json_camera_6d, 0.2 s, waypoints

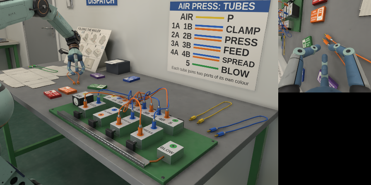R -359 -121 1396, 22 88 -43, -21 47 86, 26, tips 0 -21 147, 18 10 147, -18 11 147. Base. Camera 406, 0 -94 -34
{"arm": {"position": [-0.359, -0.121, 1.396], "rotation": [-0.953, 0.095, -0.288, -0.213, 0.468, 0.858], "gripper": 0.026, "thumb": [0.000, -0.021, 0.147], "index": [0.018, 0.010, 0.147], "middle": [-0.018, 0.011, 0.147]}, "base": [0.000, 0.000, 0.000]}

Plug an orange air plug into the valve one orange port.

{"arm": {"position": [-0.358, -0.120, 1.396], "rotation": [-0.953, 0.095, -0.288, -0.212, 0.468, 0.858], "gripper": 0.025, "thumb": [0.000, -0.019, 0.146], "index": [0.017, 0.010, 0.146], "middle": [-0.017, 0.010, 0.146]}, "base": [0.000, 0.000, 0.000]}
